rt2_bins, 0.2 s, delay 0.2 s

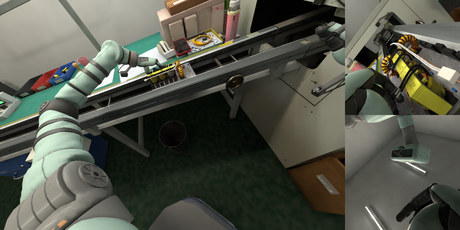R 606 -6 959, 11 88 47, -84 -17 52, 9, tips 13 24 104, 13 55 105, 6 36 62. L 597 458 783, 17 -10 -98, -69 70 -19, 11, tips 14 -23 91, 15 -56 92, 5 -37 63. Camera 289 56 1102, 35 50 -79, 55 -79 -27

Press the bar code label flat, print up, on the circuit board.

0 128 128 128 128 128 128 226 128 128 128 128 128 128 128 128 128 128 127 128 128 128 128 220 128 128 128 128 128 128 128 128 128
